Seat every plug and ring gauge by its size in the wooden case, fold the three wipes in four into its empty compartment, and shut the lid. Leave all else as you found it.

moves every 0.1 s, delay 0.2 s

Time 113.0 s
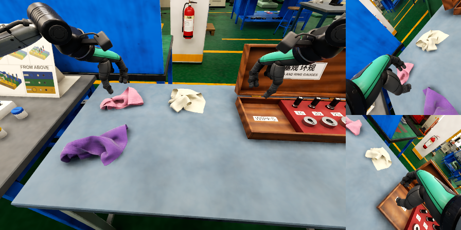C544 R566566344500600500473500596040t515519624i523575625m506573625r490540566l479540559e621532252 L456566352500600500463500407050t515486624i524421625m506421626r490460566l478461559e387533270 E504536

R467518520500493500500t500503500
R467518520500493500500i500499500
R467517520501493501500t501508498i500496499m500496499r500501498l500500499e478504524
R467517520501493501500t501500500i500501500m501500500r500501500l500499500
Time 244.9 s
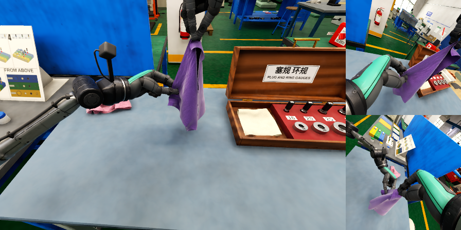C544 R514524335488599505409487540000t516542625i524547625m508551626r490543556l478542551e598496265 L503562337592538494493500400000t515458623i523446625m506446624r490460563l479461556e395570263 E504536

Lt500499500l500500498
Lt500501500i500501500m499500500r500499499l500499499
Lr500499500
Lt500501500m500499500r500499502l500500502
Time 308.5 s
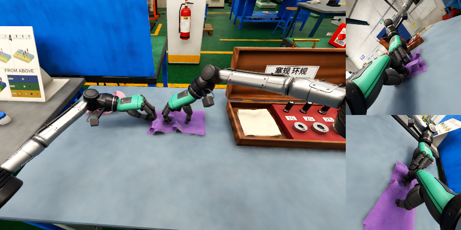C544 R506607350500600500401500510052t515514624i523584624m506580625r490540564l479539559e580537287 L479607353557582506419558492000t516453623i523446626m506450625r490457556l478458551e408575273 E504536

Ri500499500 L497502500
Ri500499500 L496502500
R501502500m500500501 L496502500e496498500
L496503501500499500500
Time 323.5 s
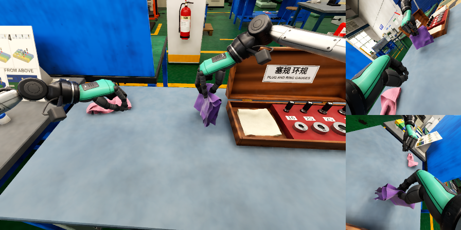C544 R531576352494600501401494509000t515534625i525548625m507551625r490543556l478542551e595526280 L459582342534591524427542446000t517456623i524447625m506450625r490459561l479460555e378548248 E504536

R527506499500500502500e511504493
R527507498500500502500
R526507499500500503500
R524508498500499503500
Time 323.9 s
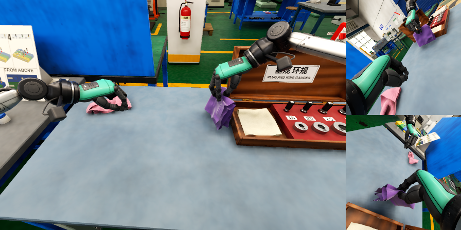C544 R543579351491600501401491509000t515534625i525548625m507551625r490543556l478542551e601528276 L459582341534591524427541446000t517456623i524447625m506450625r490459561l479460555e378548248 E504536

R522508498500500504500
R521508499500500504500
R521509499500500504500
R521509499501500504500
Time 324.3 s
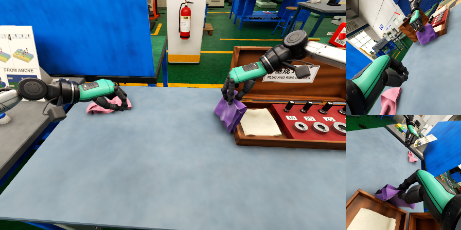C544 R553583350485599501401485509000t515534625i525548625m507551625r490543556l478542551e606532272 L459582341534591524427541446000t517456623i524447625m506450625r490459561l479460555e378548248 E504536

R520509498501500504500e506505494
R520509498500500504500e504504496
R519508499500500504500
R519508499500500504500
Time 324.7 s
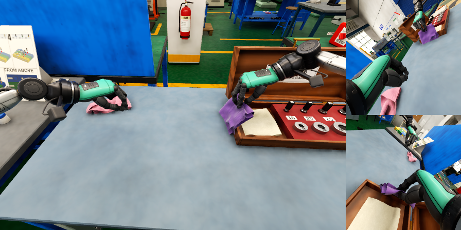C544 R562587350479598502403479509000t515534625i525548625m507551625r490543556l478542551e608535270 L459582341534591524427541446000t517456623i524447625m506450625r490459561l479460555e378548248 E504536

R519508499500500503500
R519508499500500503500
R519508498500500503500
R519507498501500503500
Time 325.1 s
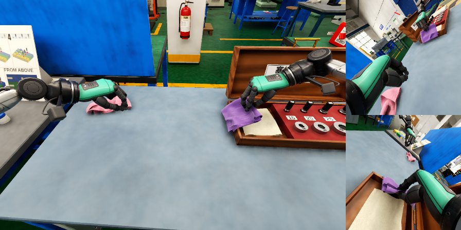C544 R570590349474597502404474508000t515534625i525548625m507551625r490543556l478542551e609538268 L459582341533591524427541446000t517456623i524447625m506450625r490459561l479460555e378548248 E504536

R517507499501500503500e498513500
R516507499500500504500e496514501
R514508499500500504500
R513507499500500503500
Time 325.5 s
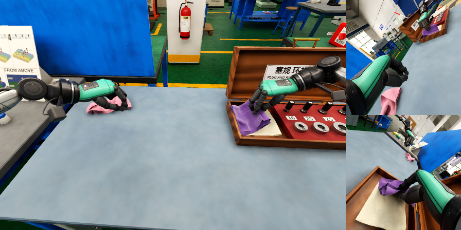C544 R578594349468595503406468508000t515534625i525548625m507551625r490543556l478542551e608544268 L459582342533591525427542446000t517456623i524447625m506450625r490459561l479460555e378548248 E504536

R512505499500500503500
R511505499500500503500
R508503500
R504502500500500501500
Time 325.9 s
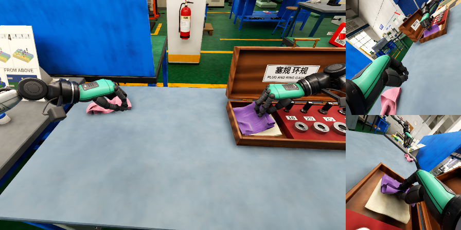C544 R583597348464593503407464508000t515534625i525548625m507551625r490543556l478542551e607546269 L459582341534591524427541446000t517456623i524447625m506450625r490459561l479460555e378548248 E504536

R502501500e498505501
hold
hold
hold
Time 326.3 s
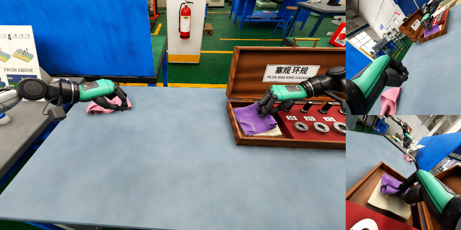C544 R585597348463593503408462509000t515534625i525548625m507551625r490543556l478542551e605547270 L459582341533591524427541446000t517456623i524447625m506450625r490459561l479460555e378548248 E504536

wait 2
R501500500
R502500499501500501500
R503501499501499502500
R504502499500499503500
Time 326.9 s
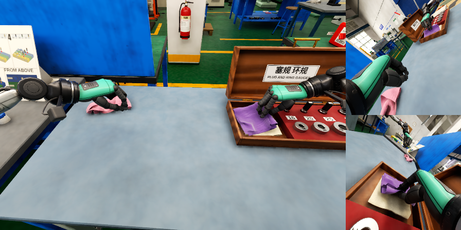C544 R585598348463593503408463508000t515534625i525548625m507551625r490543556l478542551e605548270 L459582341533591524427541446000t517456623i524447625m506450625r490459561l479460555e378548248 E504536

R503501500
R503501500500500501500
hold
hold
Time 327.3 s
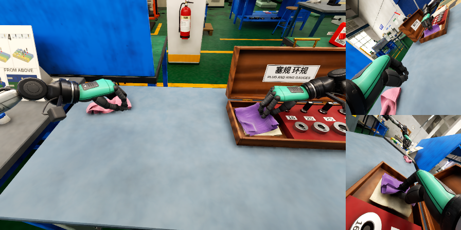C544 R587598348460591504409460507000t515534625i525548625m507551625r490543556l478542551e603548272 L459582341533591524427541446000t517456623i524447625m506450625r490459561l479460555e378548248 E504536

hold
Rt502520493i496492497m498492496
Rt501511496i498500499m499500498r500499502l500500501
Rt501497499i500513501m499512500r500498506l501499503
Rt501489500i501518501m500518500l501498507
Rt500485500i500519499m500517500
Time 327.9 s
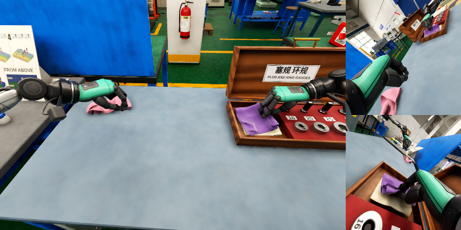C544 R587598348459591504409459507001t514535625i524549625m506552625r490542556l478542551e603549272 L459582341533591524427541446000t517456623i524447625m506450625r490459561l479460555e378548248 E504536

Rt500491500i499511499m500509500r500500502
Rm500502500r500500502l500500502
Rr500500502
Rr500500502
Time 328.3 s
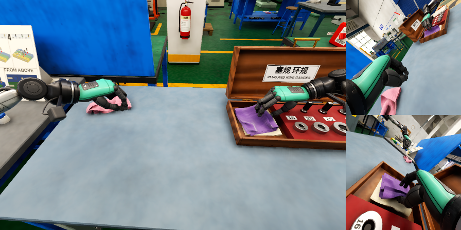C544 R587598348459591504409459507032t515523624i524569625m506571625r490541562l479539558e603549272 L459582341533591524427541446000t517456623i524447625m506450625r490459561l479460555e378548248 E504536

Rr500500502
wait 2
R501499500
R503497500
R505495499
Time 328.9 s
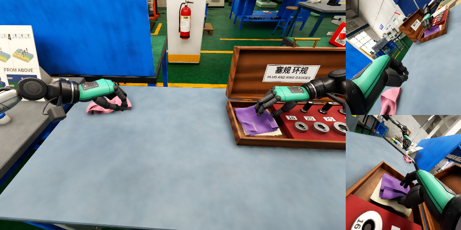C544 R587598348459591504409459507032t515523624i523570625m506570625r490540566l479540559e603549272 L459582341533591524427541446000t517456623i524447625m506450625r490459561l479460555e378548248 E504536

R507493499
R509492499
R509490499500500499500
R508488498500500497500
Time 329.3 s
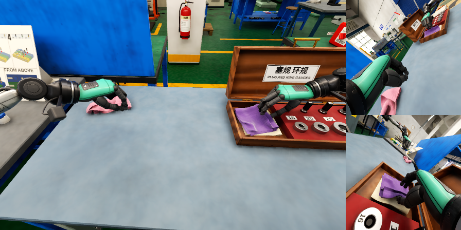C544 R589596348459591504409459507032t515523624i523570625m506570625r490540566l479540559e603548273 L459582341533591524427541446000t517456623i524447625m506450625r490459561l479460555e378548248 E504536

R506486498499500496500
R502483497499501495500
R497480494499502494500
R492478491499502494500
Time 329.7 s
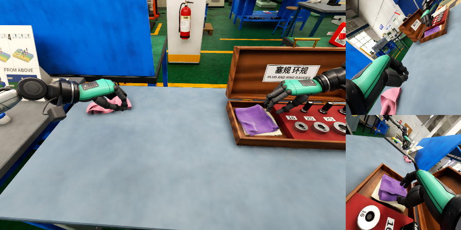C544 R592591347463593503407463508032t515523624i523570625m506570625r490540566l479540559e604545272 L459582341533591524427541446000t517456623i524447625m506450625r490459561l479460555e378548248 E504536

R488476488500503494500
R486476488499503493500
R485477488499503494500e514487483
R488483491500503496500e510489488
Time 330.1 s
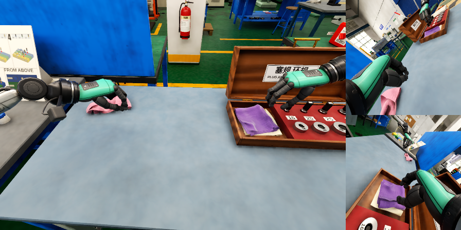C544 R589581343473596504405473512032t515523624i523570625m506570625r490540566l479540559e614541262 L459582341534591524427541446000t517456623i524447625m506450625r490459561l479460555e378548248 E504536

R493490494500502497500e506493492
R497495497
hold
hold
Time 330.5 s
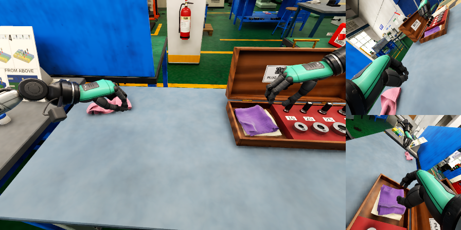C544 R585575340480598504403479515032t515523624i523570625m506570625r490540566l479540559e619537256 L459582342534591524427542446000t517456623i524447625m506450625r490459561l479460555e378548249 E504536

hold
R499500499499501501500t500502500i500499500m500498500 L499500500
R497499499497503502500i501500500m500499500 L498500501t501502500i500498500m501497500r500500501l500501501
R494498498494507504500t500507499i500497500m500497499r500500499l500500499 L497501502501500499500t500510501i501492501m501489501r500501503l501501503
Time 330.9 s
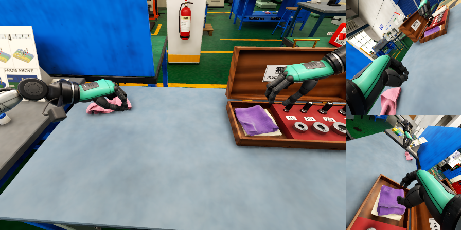C544 R585575340479598503404479516032t515523624i523570625m506570625r490540566l479540559e619536256 L459582342534591524426541446000t517456623i524447625m506450625r490459561l479460555e378548248 E504536

R492497497492510506500t500502500m500498500r500500501l500499500 L496501504501501498500t500516501i501488501m500486501r500501505l500501504
R491497496491511507500t500504500m500498500r500499500 L494502505501501498500i500490500m500487500l500501504
R490497496491511507500t500498501m500500501r500500501 L492503506501501498500m500493500l500500502
R490497496491512507500t500503500i500499500m500499500 L490503508502502497500t499503500e501502501
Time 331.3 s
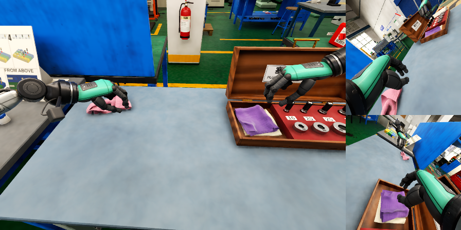C544 R582574339472596497408474529025t515528624i523568625m506567625r490540566l478539559e620537255 L458582343535590525427543447015t517468624i525437626m506438626r490460565l479461558e378549248 E504536

R490497496491512507500t500498500m500501500 L490503509502502497500
R490497496490512507500 L490503509502502497500
R490497496490512507500 L489505509502502497500t499500500
R490497495491512508500i500501500 L488504509502501497500
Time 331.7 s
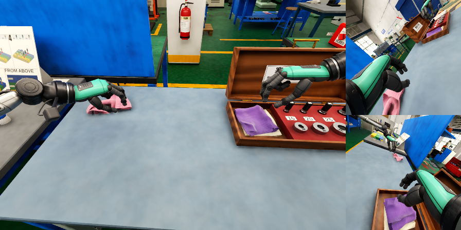C544 R577573337461592490417471548024t515528624i523567625m506567625r490540566l478539559e622538251 L454584347539588527427548450024t516473624i524434625m506434625r490460566l479461559e379550249 E504536

R490498495491512508500 L489504509502501497500
R490497495491512507500m500499500 L489504509502502497500
R490497495490512507500 L489504510502502497500
R490498495490512507500 L489504510502502497500
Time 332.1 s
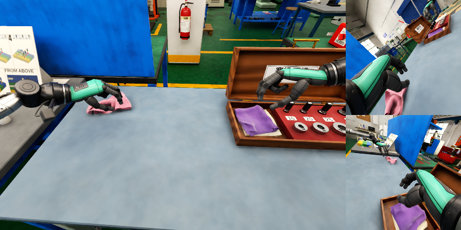C544 R572572335449585485431470566027t515526624i523567625m506568625r490540566l478539559e624538247 L449586351544585528429552454024t515473624i524434625m506434625r490460566l479461559e380554250 E504536

R490498495491511507500 L489504509502502496500
R490497495491511507500 L489504509502501497500
R490497495490512507500 L489504510502501497500
R490498495490512507500 L489504510502502497500
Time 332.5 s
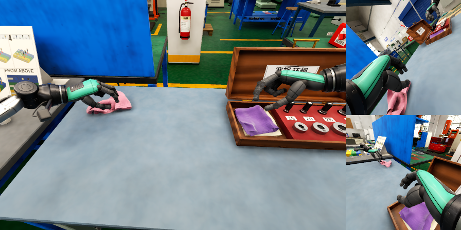C544 R567570333438576484447474581026t515526624i523568625m506567625r490540566l478539559e626538241 L444588355550582529430558457024t515473624i524434625m506434625r490460566l479461559e383559252 E504536

R490498495491512507500 L489504509502502497500
R490498495491512507500 L488504509502502497500
R490498494491512507500 L489504509502501497500
R489498494491512508500 L490503509502501497500
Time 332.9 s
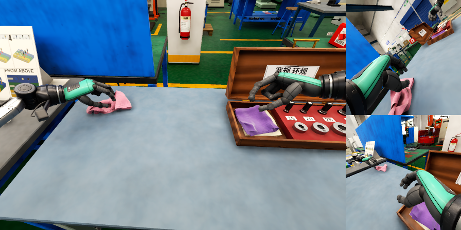C544 R562569331427567486466482592026t515526624i523568625m506567625r490540566l478539559e627537236 L440590359554579530432562461024t515473624i524434625m506434625r490460566l479461559e386564255 E504536

R489497494490511508500 L491503508502501498500
R490497495491511507500 L493503506501501498500
R491498495492511506500 L495502504501501498500
R493499496493508504500 L496501503
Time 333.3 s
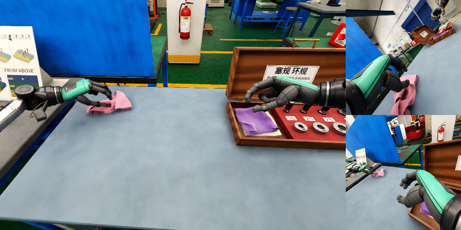C544 R557568329418556491484493599026t515526624i523568625m506567625r490540566l478539559e628536231 L436591363558575531434566464024t515473624i524434625m506434625r490460566l479461559e390566259 E504536

R495499497496505503500
R498499499 L499500501
hold
R500499500499500500500
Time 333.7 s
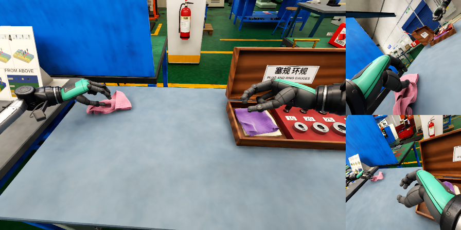C544 R554567327414550496495500600026t515526624i523568625m506567625r490540566l478539559e629536228 L434592364559574531435567465024t515473624i524434625m506434625r490460566l479461559e392567261 E504536

hold
R500500500
L500500500
L501504501
L502509502
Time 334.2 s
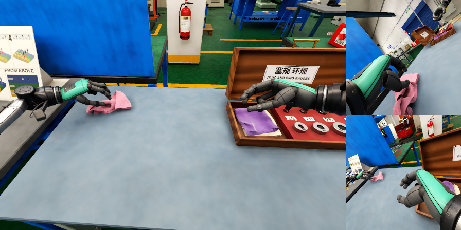C544 R554567327414550496496501600026t515526624i523568625m506567625r490540566l478539559e629536228 L434592364559574531434567465024t515473624i524434625m506434625r490460566l479461559e392567261 E504536

L503513503
L504514503
L505512503
L505510503501500500500
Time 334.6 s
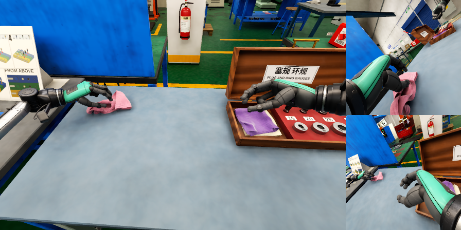C544 R554567328414550496496501600026t515526624i523568625m506567625r490540566l478539559e629536228 L435595365559574531434567465024t515473624i524434625m506434625r490460566l479461559e393569262 E504536

L506508504e504501505
L506507504e503500505
L507505504
L508502505
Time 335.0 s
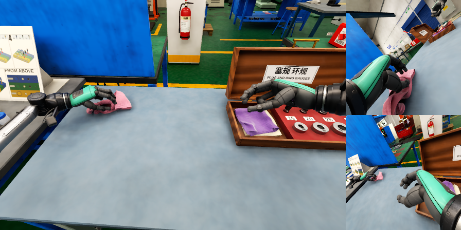C544 R554567328414550496496501600026t515526624i523568625m506567625r490540566l478539559e629536228 L437600367559574532434567465024t515473624i524434625m506434625r490460566l479461559e396570264 E504536

L509500506
L509500506
L510500506
L509499506
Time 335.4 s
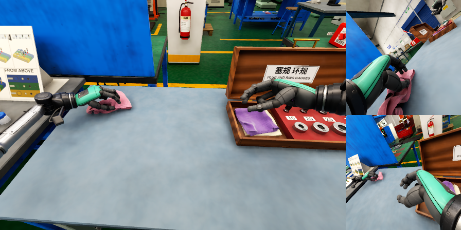C544 R554567327414550496496501600026t515526624i523568625m506567625r490540566l478539559e629536228 L441601369559574532434567465024t515473624i524434625m506434625r490460566l479461559e398571266 E504536

L508500505
L507500503
L504500502
L501499501
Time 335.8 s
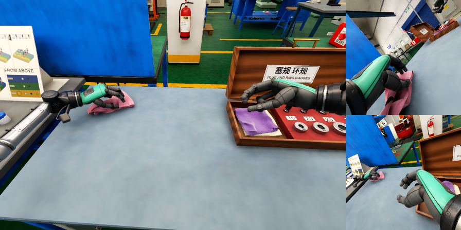C544 R554567327414550496496501600026t515526624i523568625m506567625r490540566l478539559e629536228 L445601371559574532434567465024t515473624i524434625m506434625r490460566l479461559e400571269 E504536

hold
hold
L501499501498502504500
L502498502496503507500
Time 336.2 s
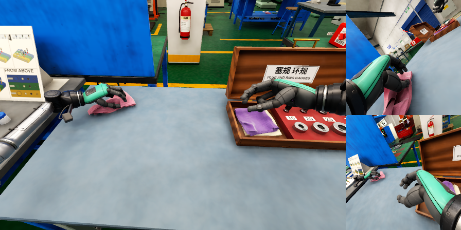C544 R554567327414550496496501600026t515526624i523568625m506567625r490540566l478539559e629536228 L446601372559574532434567465024t515473624i524434625m506434625r490460566l479461559e401571269 E504536

L504497502496502506500
L505498502497501504500
L506499502
L507500502
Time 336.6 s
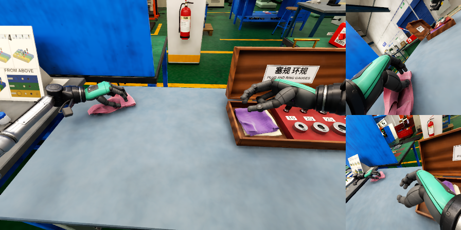C544 R554567327414550496496501600026t515526624i523568625m506567625r490540566l478539559e629536228 L447601373554580526428560465024t515473624i524434625m506434625r490460566l479461559e401569272 E504536

L508499503
L507499503
L504500501
hold
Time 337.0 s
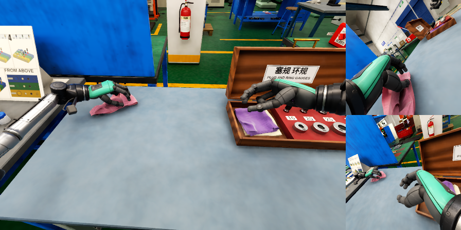C544 R554567327414550496496501600026t515526624i523568625m506567625r490540566l478539559e629536228 L450601374553581526428559464024t515473624i524434625m506434625r490460566l479461559e403568273 E504536

hold
L500499500
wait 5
L500499500499499502500
L501500500498498504500
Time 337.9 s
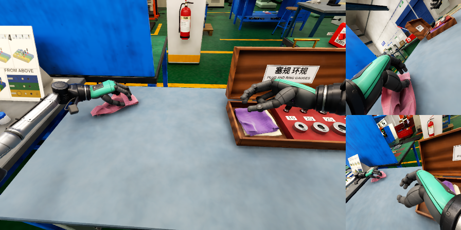C544 R554567327414550496496501600026t515526624i523568625m506567625r490540566l478539559e629536228 L451601374553581526428559464024t515473624i524434625m506434625r490460566l479461559e403568274 E504536

L501500501496496506500
L501501501494494509500
L501501502492492511500
L502500502492492511500
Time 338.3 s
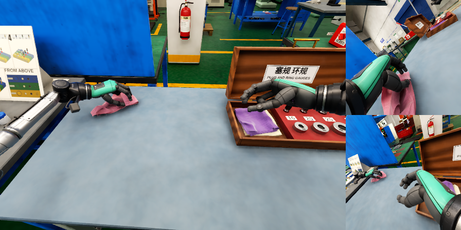C544 R554567327414550496496501600026t515526624i523568625m506567625r490540566l478539559e629536228 L451601374548584524426554460024t515473624i524434625m506434625r490460566l479461559e402567273 E504536

L501500502492492511500
L501501502492491511500
L501501502492491511500e497484506
L502501502492492511500
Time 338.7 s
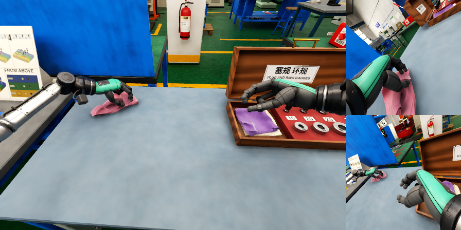C544 R554567327414550496496501600026t515526624i523568625m506567625r490540566l478539559e629536228 L451602375531593518424536446024t515473624i524434625m506434625r490460566l479461559e399562274 E504536

L502501502493492511500
L502501502493493510500
L501501501495494508500
L500500501497496505500
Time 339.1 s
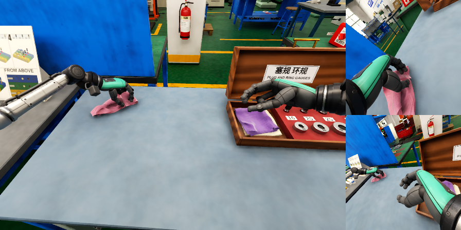C544 R554567327414550496496501600026t515526624i523568625m506567625r490540566l478539559e629536228 L451603376513599510427516433024t515473624i524434625m506434625r490460566l479461559e399556277 E504536

hold
hold
L500500500500500500500
hold
